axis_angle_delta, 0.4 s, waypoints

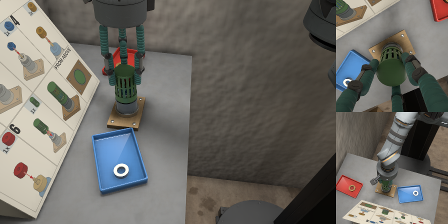R 559 -118 130, 0 0 -100, 24 -97 0, 51. Base. Camera 438 352 485, 2 -71 -70, -99 -9 7

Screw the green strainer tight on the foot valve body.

position: -0.1 0.0 -0.1; rotation: 0.00 0.00 -1.00 34.0; gripper: 4.0
